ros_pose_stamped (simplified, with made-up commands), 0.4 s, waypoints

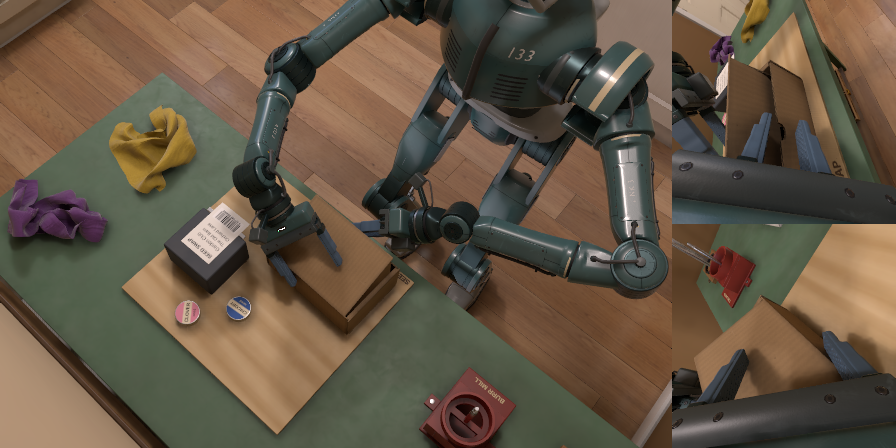R 585 -7 108, 8 76 -65, 73 -49 -48, 90. L 456 0 91, 40 -74 -55, -53 30 -79, 31. Base. Camera 957 352 1290, -35 -29 -89, -67 74 2
right_pose: {position: {x: 0.5849, y: -0.0073, z: 0.1078}, orientation: {x: -0.839, y: -0.346, z: -0.200, w: 0.369}}
right_gripper: {position: 0.0901}
left_pose: {position: {x: 0.4560, y: -0.0003, z: 0.0909}, orientation: {x: -0.353, y: 0.805, z: -0.475, w: 0.040}}
left_gripper: {position: 0.0305}
base: {forward: 0.0000, left: 0.0000, turn_left: 0.000}

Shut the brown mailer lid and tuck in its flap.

right_pose: {position: {x: 0.5781, y: -0.0115, z: 0.0925}, orientation: {x: -0.818, y: -0.401, z: -0.220, w: 0.348}}
right_gripper: {position: 0.0899}
left_pose: {position: {x: 0.4409, y: 0.0098, z: 0.0956}, orientation: {x: -0.354, y: 0.803, z: -0.477, w: 0.042}}
left_gripper: {position: 0.0310}
base: {forward: 0.0001, left: 0.0000, turn_left: 0.000}
